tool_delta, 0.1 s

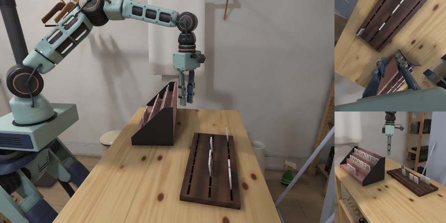R 68 278 794, -1 100 -1, -70 -1 -71, 31. Base. Camera 482, -1 38 92, 100 3 0

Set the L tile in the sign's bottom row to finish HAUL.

R544497515500502544500
